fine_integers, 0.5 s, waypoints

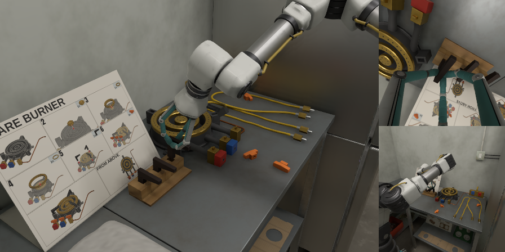R 673 -21 929, 40 -3 -92, 7 100 0, 5, tips 0 -13 198, 4 5 197, -4 5 197. Base. Camera 175 614 1489, 48 -69 -53, -82 -57 0
67327,-2071,92924,878,27257,-249,459,0,-1318,19812,376,532,19701,-356,531,19731,0,0,0

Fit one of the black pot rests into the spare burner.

68790,-10878,97203,9896,27112,-721,4510,0,1915,18394,-2524,-2068,17801,2644,-2269,17631,-4,-1,0
